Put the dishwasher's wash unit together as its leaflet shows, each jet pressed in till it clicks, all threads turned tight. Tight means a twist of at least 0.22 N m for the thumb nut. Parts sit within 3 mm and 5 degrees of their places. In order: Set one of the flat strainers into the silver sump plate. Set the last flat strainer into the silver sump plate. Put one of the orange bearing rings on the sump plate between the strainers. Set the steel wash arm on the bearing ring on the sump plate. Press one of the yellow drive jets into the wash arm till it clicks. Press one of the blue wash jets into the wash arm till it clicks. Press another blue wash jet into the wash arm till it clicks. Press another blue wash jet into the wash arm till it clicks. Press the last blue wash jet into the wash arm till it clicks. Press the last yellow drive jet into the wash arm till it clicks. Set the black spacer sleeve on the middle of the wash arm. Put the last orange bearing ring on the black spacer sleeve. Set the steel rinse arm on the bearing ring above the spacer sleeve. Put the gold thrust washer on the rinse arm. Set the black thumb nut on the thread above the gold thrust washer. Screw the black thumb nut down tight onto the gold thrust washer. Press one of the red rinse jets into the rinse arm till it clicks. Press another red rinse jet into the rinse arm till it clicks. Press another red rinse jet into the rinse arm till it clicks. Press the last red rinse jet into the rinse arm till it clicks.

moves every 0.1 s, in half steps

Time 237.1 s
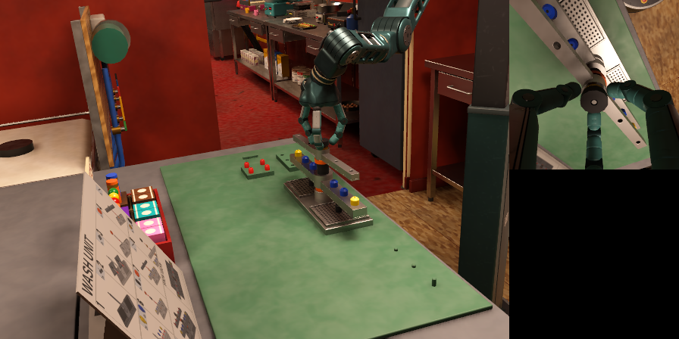C522 R531606556500600500575500433038t500472652i524514652m477513652e583555597

R501500502500386500500t500497500
R499500503500382500500t500500501i500500501m499500500
R499500503498386501500t500504500i496498500m503498500
R499500503499392503500t500505500
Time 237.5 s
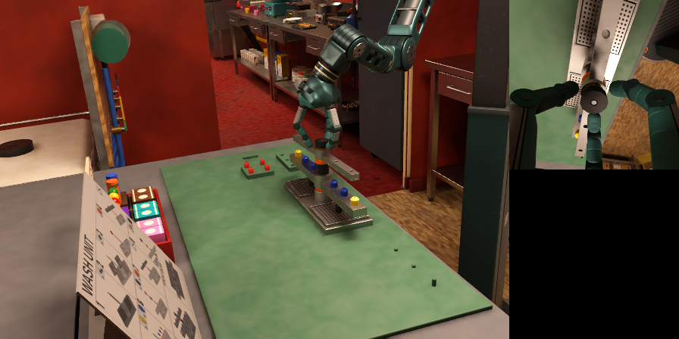C522 R531606556501600500600499509042t500471653i525515653m475515652e587567607

R498500501501412502500t500505500i495497500m503498501
R500500500500438500500t500504500i496498500m503498501
R500500500500474500500t500501500i499500500m501499500
R501500502500510500500t500508497i490494496m510494496
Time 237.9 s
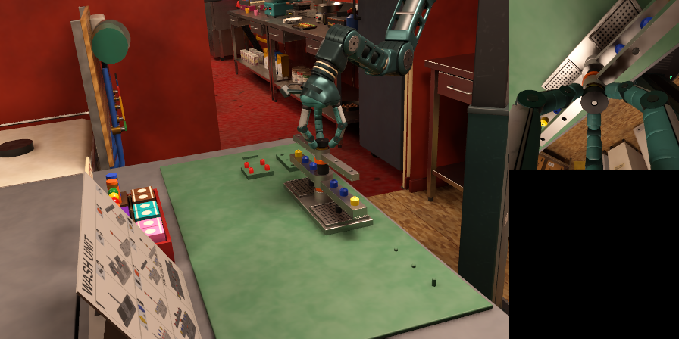C522 R530606556500600500586500552032t500476653i521512653m478513653e587571612

R501500502500546500500t500515494i482490491m518490491
R503500501499578498500t500513495i485491493m515491493
R502500499500602500500t500511496m513492494
R502500499500614500500t500508497i491495496m510494496
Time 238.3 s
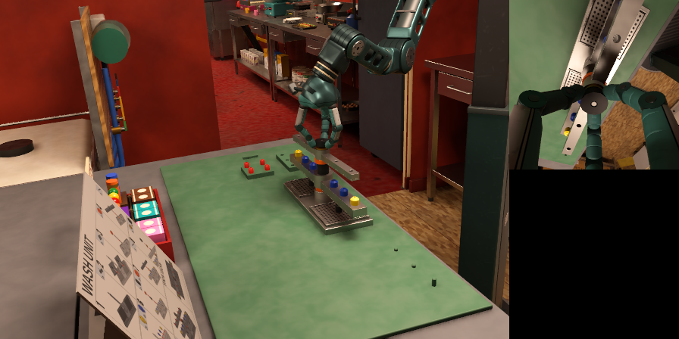C522 R530606556500600500600500506027t500478652i518511652m480511652e588567607

R502500499500618500500
R501500497500618500500
R501500497502616499500t500507497m509495496
R499500498502610499500t500506498i492496497m507496497
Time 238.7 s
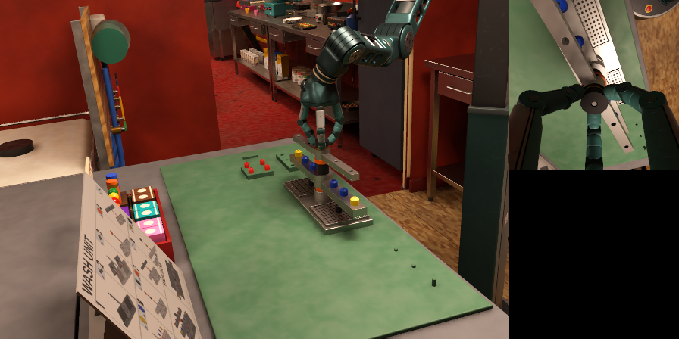C522 R531606556500600499573499431027t500478652i519511652m480511652e583555597

R499500498502590499500t500503499i496498499m504498499
R499500498502562499500t500501500i499500500m500500501
R499500498500528500500t500499500i501500500m499501500
R499500498500492500500t500499500i501501500m499501500
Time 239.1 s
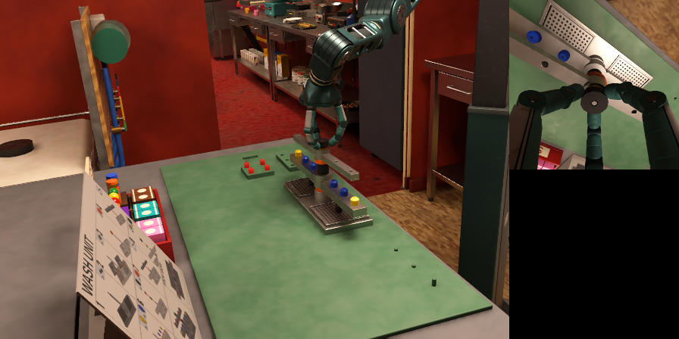C522 R531606556500600500534500406030t500477653i520512653m480512653e577540591

R500502500500456500500t500498499i501501499m498501499
R500500500500426500500t500497499i502501499m497502499
R503500501500408500500t500493500i506504500m495503500
R501500502500394500500m495503501
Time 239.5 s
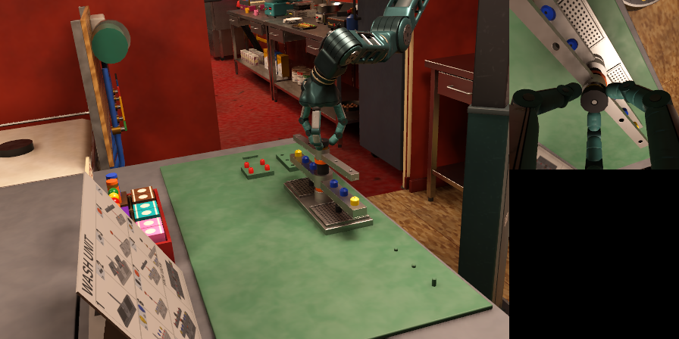C522 R531606556500600500572500431037t500472652i523513652m477513652e583554597

R501500502500386500500t500496501
R499500503500382500500
R499500503500384500500t500505500i496498500m504498500
R499500503500390500500
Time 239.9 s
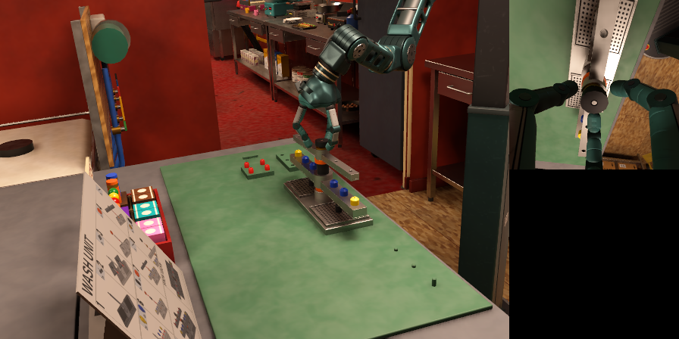C522 R531606556501600500600499505044t500470653i526515652m474515653e587567606

R501500502501406502500t500506500m505497500
R500500500499434503500t500505500i496498500m504498500
R500500500500460500500t500503499i496498499m504498499
R500500500500482500500t500512495i484491493m515491493
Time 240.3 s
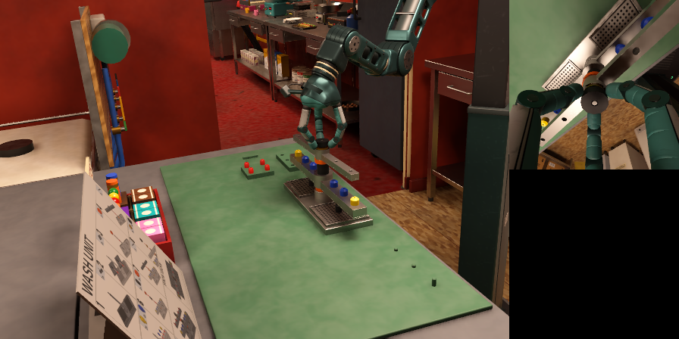C522 R531606556499600500585500553032t500476652i521512652m479512652e587571612

Rt500515494i482489491m519489491
Rt500511496i487492494m514492493
R499498503t500509496m513493494
Rt500508497i489493495m511494495
Rt500507497i489494495
R500498504
Ri490494496m510494495
hold
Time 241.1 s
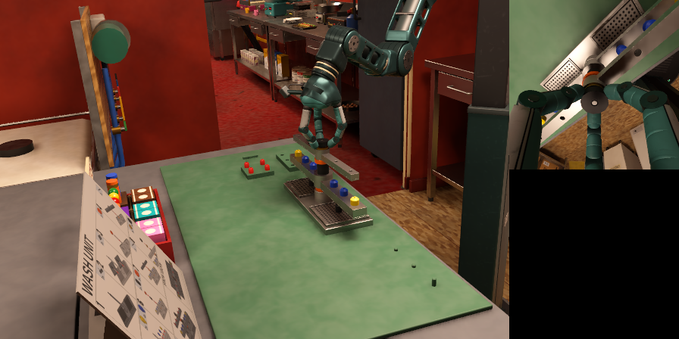C522 R531606556499600500583501555027t500478652i519511652m481511652e587571612

Rt500508497i489493495m512493495
hold
R500498504500502500500i490494495m511494495
R499498503500514500500t500507497i491494496m510494495
R499498503500530500500i492495496m509495495
R500498504502560499500t500506498m509495496
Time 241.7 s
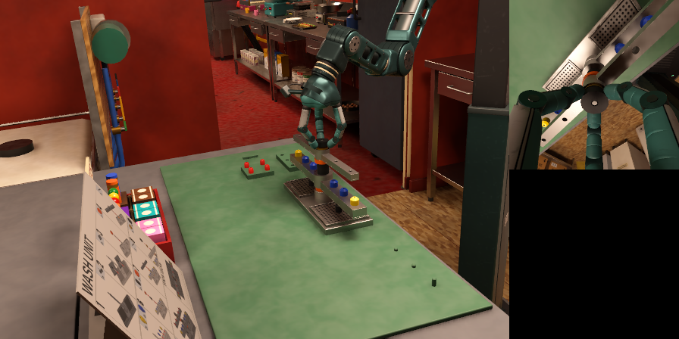C522 R531606556500600500588501547027t500478652i519511652m481511652e588571611

R500498504502586499500
R500498504500606500500t500507497i491495496m510494495
R500498504500616500500
R500498504500618500500
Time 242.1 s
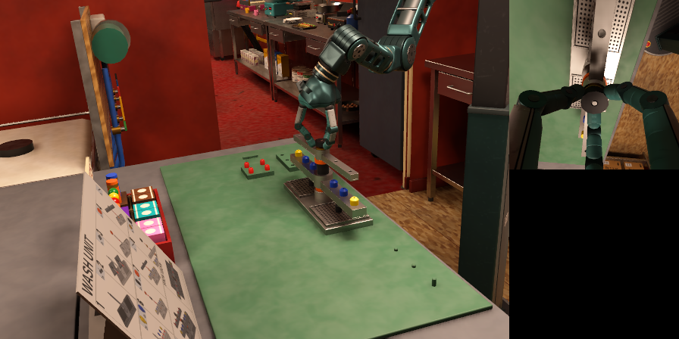C522 R530606556500600499598500480027t500478652i519511652m481511652e587564604

R501498502502618499500
R501498502502612499500
R501498502501606502500t500505498i492495497m508495496
R499498503501582502500t500502499i497498499m503498499
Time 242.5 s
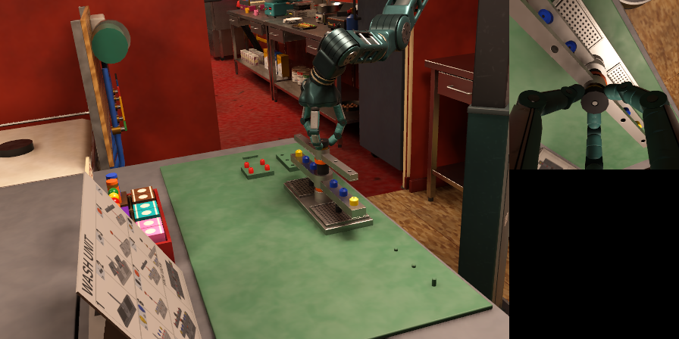C522 R530606556500600500554500416028t500478652i520511652m481511652e580548594

R499498503500554500500t500499500i500500499m499500500
R501498502500514500500i500500499m499501500
R500498500500480500500t500498500i501500500m499501500
R500500500500444500500t500497500i501501500m498501500
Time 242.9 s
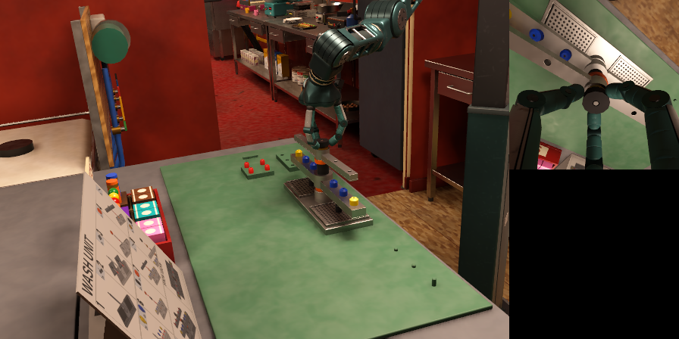C522 R530606557500600500540500408031t500477652i521512652m479512652e578543592

R500500500500418500500t500494500i504502500m495503500
R503502501500398500500t500494500i506503500m495503500
R503500501500388500500t500495500i504502500
R502500504500382500500m498501500
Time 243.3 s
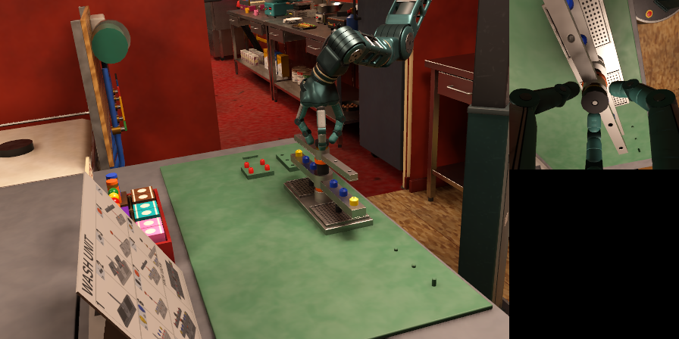C522 R531606556500600500588500453043t500470652i526515652m474515652e585560600

R500500504500382500500t500500501i499500500m501499500
R499500503500386500500t500503500i497498500m504498500
R500500500500394500500t500504500
R498500501499416503500t500504500i497498500m504498500
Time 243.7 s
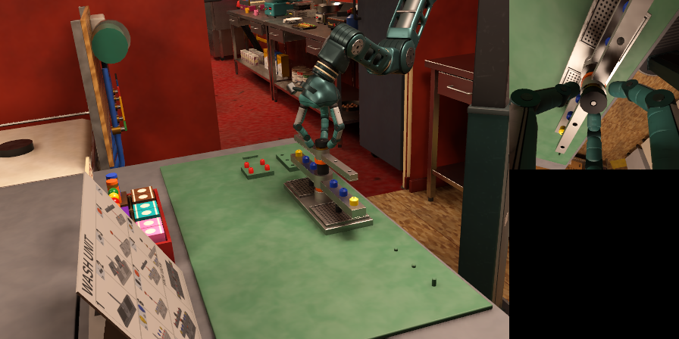C522 R531606556500600500595500531039t500472652i524514652m477513652e588569610

R498500501498444501500t500504500i497498500m504498500
R501500502500470500500t500504500i497498500
Rt500501500i498499500m502499499
Rt500508497i489494495m513493494
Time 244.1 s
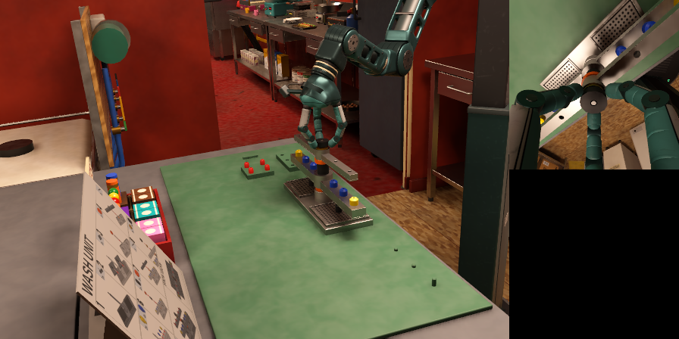C522 R531606556499600500583500555032t500476652i521512652m479512653e587571612

Rt500512495i484491492m518490491
Rt500510496i489493494m514492493
R499498503500508500500t500515493i482490490m521488488
R499498503500516500500t500520490i476486485m527484483
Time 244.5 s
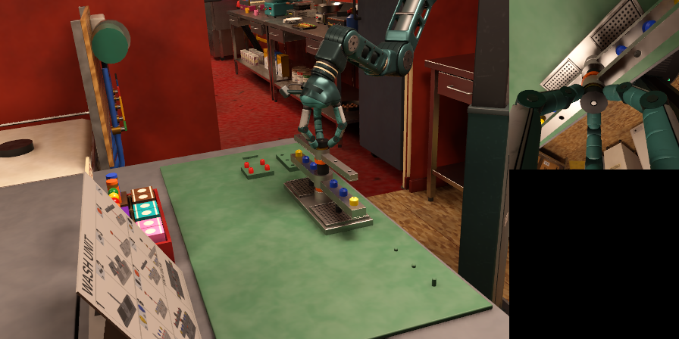C522 R531606556500600500584500554027t500478651i518511651m481511652e587571612

R499498503500532500500t500523487i473484481m530483479
R499498503500548500500t500525485i470483478m533481476
R499498503500564500500t500527484i469482476m534480474
R501498502500576500500t500526485i469482477
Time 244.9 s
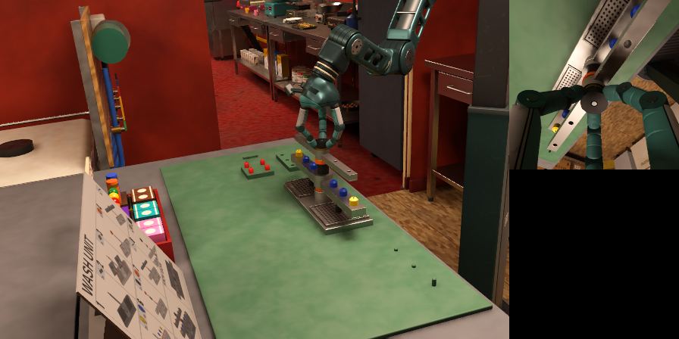C522 R531606556500600500597500526026t500479651i518510650m481511651e588569609

R501498502500580500500
R501498502500580500500
R501496502501576502500
R500496500501566502500
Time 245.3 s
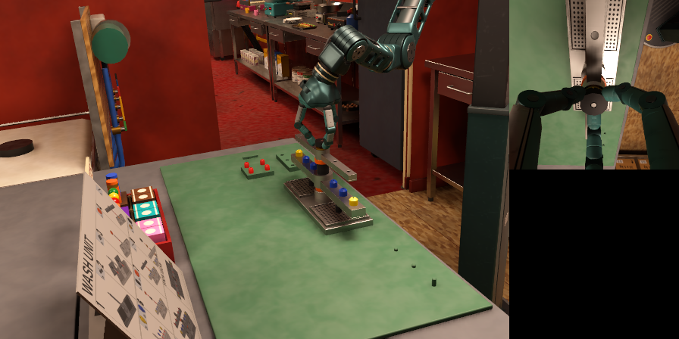C522 R531606557500600500596500472025t500480650i516509650m480512651e587564603

R499496498500550500500
R499496498500536500500
R498496496500522500500
hold
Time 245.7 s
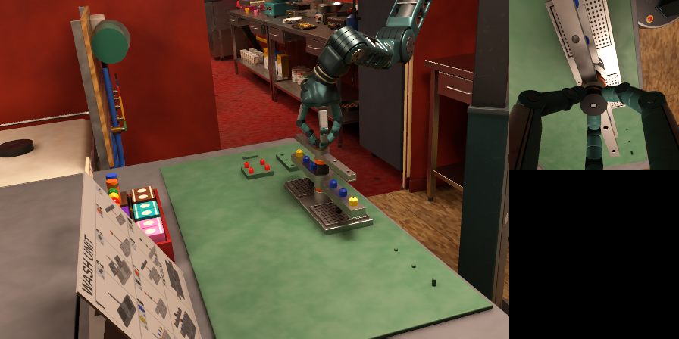C522 R531606557500600500586500449025t500481650i516509650m480512652e585560600

Rt500523487i471484478
hold
hold
R497496497500512500500
R498496496500524500500i470484478
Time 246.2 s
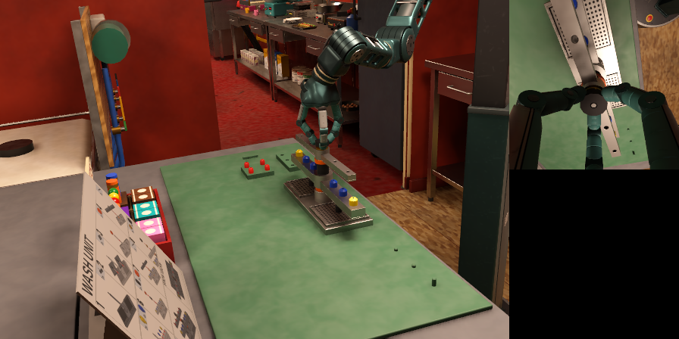C522 R531606557500600500585500447025t500481650i516509650m480512652e585559600

R498498496500544500500i470485478m536479473
R498498496498562501500i470485478
R497496497498574501500i470485478
R497498497500576500500i470485478
